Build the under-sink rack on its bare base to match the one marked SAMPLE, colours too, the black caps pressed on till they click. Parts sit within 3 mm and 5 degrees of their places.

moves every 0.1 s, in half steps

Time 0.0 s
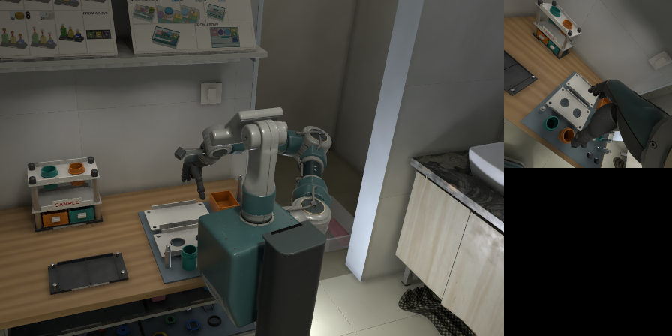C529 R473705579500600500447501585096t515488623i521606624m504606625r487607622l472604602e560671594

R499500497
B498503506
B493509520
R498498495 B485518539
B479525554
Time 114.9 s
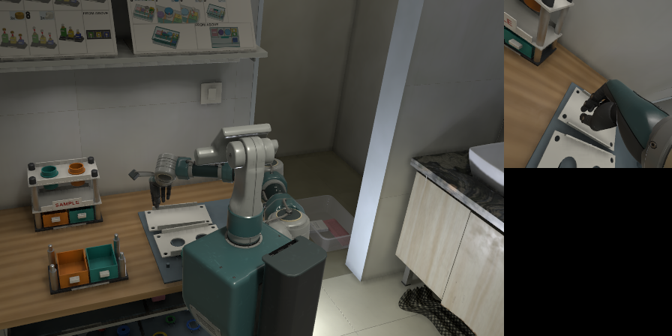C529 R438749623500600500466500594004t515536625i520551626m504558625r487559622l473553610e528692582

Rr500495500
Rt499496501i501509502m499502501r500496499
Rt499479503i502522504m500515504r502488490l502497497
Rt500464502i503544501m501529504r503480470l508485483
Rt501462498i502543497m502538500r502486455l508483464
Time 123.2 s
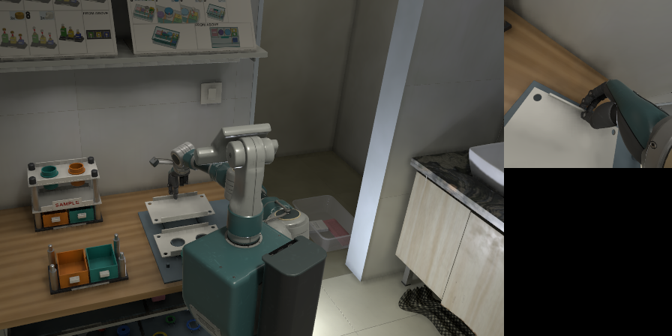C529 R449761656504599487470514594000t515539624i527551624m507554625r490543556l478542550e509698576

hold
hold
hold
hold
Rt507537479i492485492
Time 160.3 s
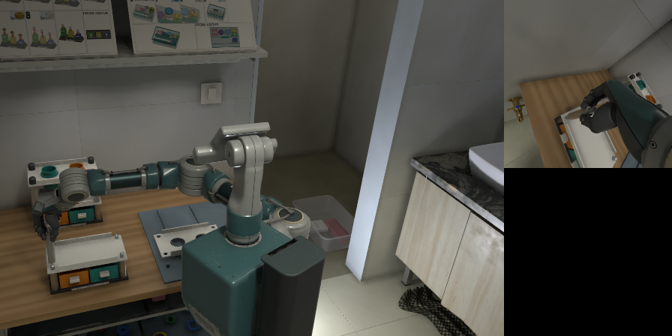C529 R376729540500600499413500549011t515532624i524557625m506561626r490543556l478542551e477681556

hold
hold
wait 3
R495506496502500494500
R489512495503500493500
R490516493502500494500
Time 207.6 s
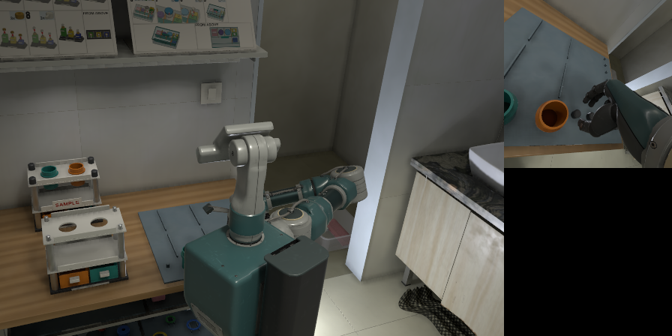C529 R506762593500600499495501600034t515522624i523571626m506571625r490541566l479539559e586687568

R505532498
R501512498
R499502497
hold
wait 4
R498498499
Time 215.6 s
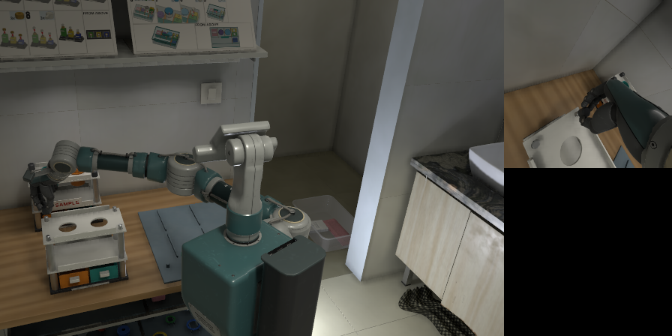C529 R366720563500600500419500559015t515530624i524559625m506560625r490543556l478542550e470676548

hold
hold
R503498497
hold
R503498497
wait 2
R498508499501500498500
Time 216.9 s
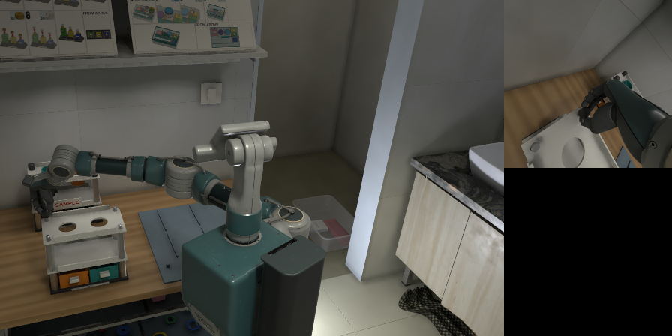C529 R366724563501600500419501559015t515530624i524559625m506560625r490543556l478542550e469678547

R503516497
R503514499
R501512498
R502510496
R502506496
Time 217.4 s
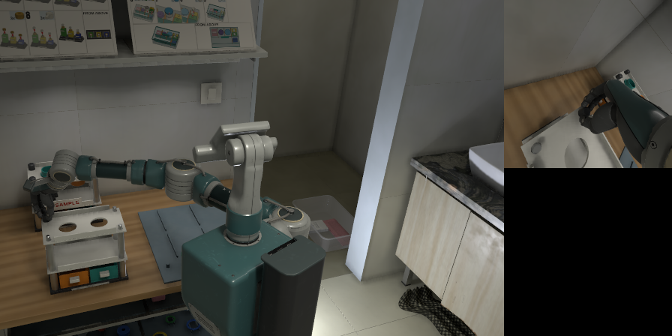C529 R366728563501600500419500559014t515530624i524559625m506560625r490543556l478542550e469680547

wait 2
Rt502515496i498493498m500494498r500500501l501499501
R503502497t503526490i497487496m500488495
R503504497t505536482i497482492m500483491
R503506499i497481492
R503510497t505536482i497480491m498480490r500500499
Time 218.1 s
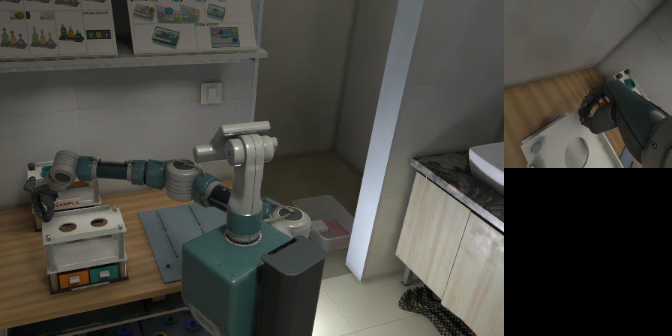C529 R366728563500600500419500559013t515532623i524559625m509561625r490543557l478541551e470680547

R503516497t505536483
R503524497i495481492
R504526495
R504526495
R505524498
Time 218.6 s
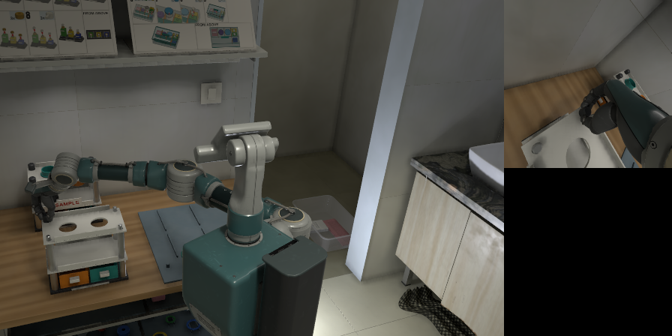C529 R366729563499600500419499559012t513532623i524557625m510560625r490543556l478541551e470681548

R503514499
R503506499498500495500
R502504496
hold
hold
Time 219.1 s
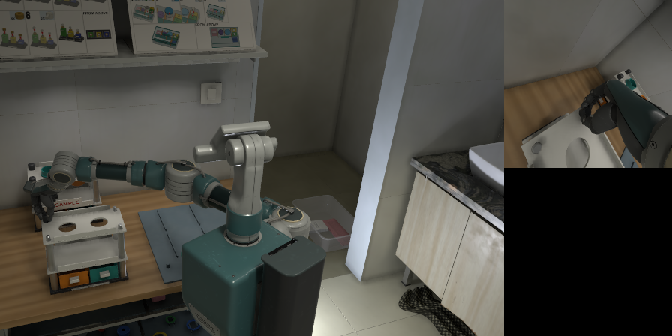C529 R366729563501600500419501559012t513532624i523557625m509560625r490543556l478541551e469681547

Rt504528489i498487495m496485494
Rt501510497i499495498m498495498
Rt500499500i500501500m501500500
Rt500498500i499502500m502501500
Rt501499500i499502500m501502500
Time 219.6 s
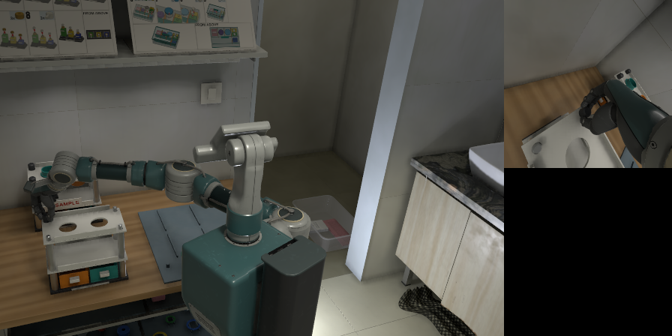C529 R366729563501600500419501559016t513529624i524559625m509562625r490543556l478541551e469681547

Rt500499500i499502500m501502500
Rt501495500i500506500m500505500r500499501l500499501
Rt502491500i500512500m499510500r500497503l500499504
Rt502494500i500512500m497508500r500498506l500499503
Ri500506500m498504500l501499506
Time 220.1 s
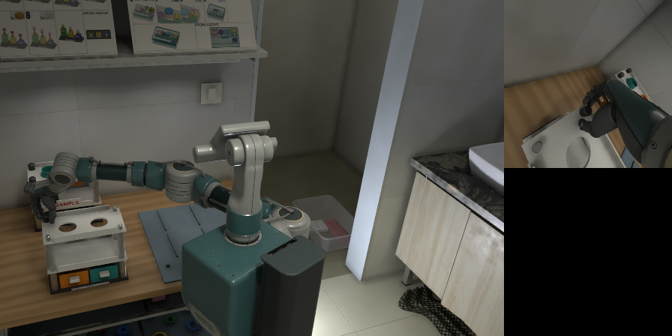C529 R366729563501600499419501559034t515522624i524571625m508571625r490540560l478540554e469681547

R501494498i500501500m498500500r500500503
R501472498i500499500r500500502l501499504
R503446497i500499500r500500502
R508418497r500500502l500500501e502454494
R517406501502502501500r500500502
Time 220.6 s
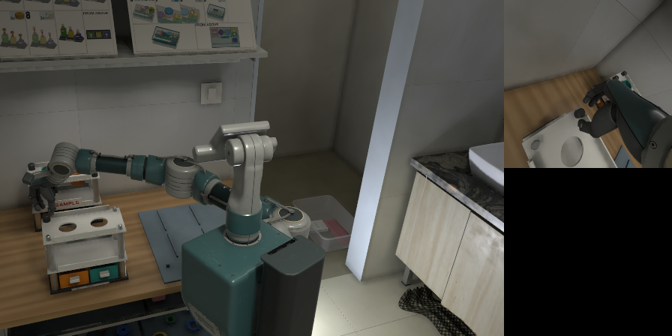C529 R366720563501600499419501559035t515522624i524571625m506572625r490540564l479539559e470676547

R546424509502508501500
R578458516500514500500
R601496523498518499500
R607520524498520499500
R608534522500520500500e586504569
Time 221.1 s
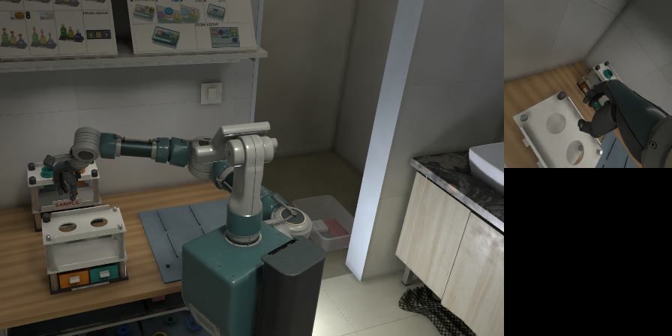C529 R385711568500600500427500568035t515522624i524571625m506572625r490540566l479539560e486670563

R604536520501520498500
R604534520499520497500
R604536520499520497500
R605536523498520499500
R606536521498522499500e584512533
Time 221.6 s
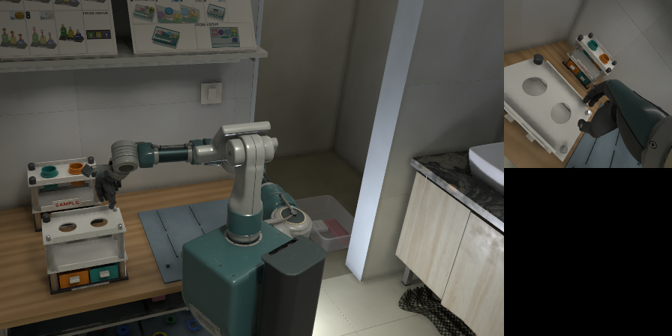C529 R412720574500600500440500580035t515522624i524571625m506572625r490540566l479539560e508672576

R606534521501522498500
R604534520501520498500
R604536522501520498500
R604534522498520499500
R604532520499520497500e587514509
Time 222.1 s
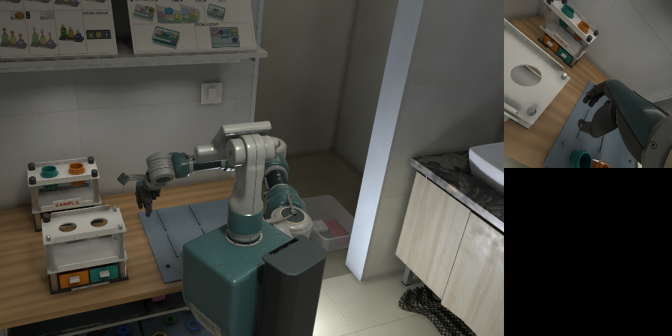C529 R439728580500600500456500590035t515522624i524571625m506572625r490540566l479539560e531676582

R604532520501520498500e590510503
R604532522501520498500e594512499
R604532522500520500500e596516493
R604530522500520500500
R604532520500520500500
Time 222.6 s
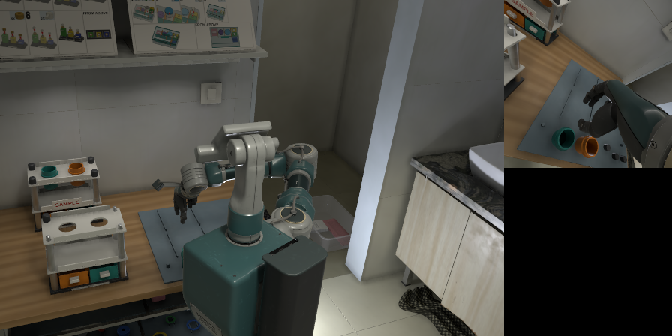C529 R467737586499600500473500596035t515522624i524571625m506572625r490540566l479539560e555680581

R604534520499520497500
R604532522501520498500
R602532521500520500500
R602532521500520500500
R604532522501520498500
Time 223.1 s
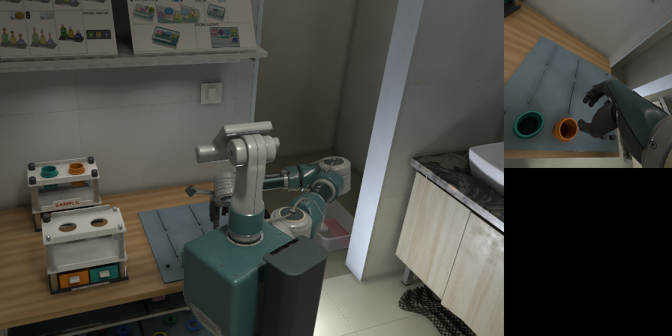C529 R493745592500600500490500600035t515522624i524571625m506572625r490540566l479539560e578684573

R604534522501520498500
R596540519500518500500
R584548516500516500500
R560558512500512500500
R536566507500508500500
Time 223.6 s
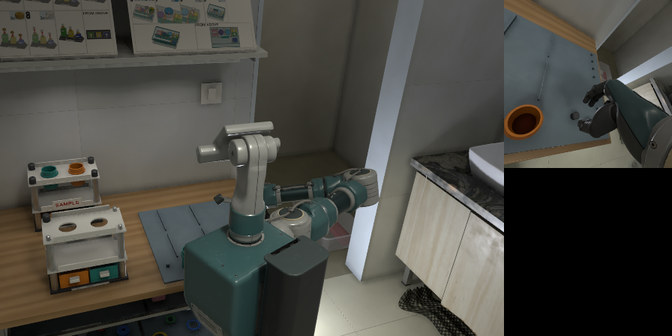C529 R516757597500600499505501600035t515522624i524571625m506572625r490540566l479539560e594685562

R516558503
R504542500
R499522497
hold
hold
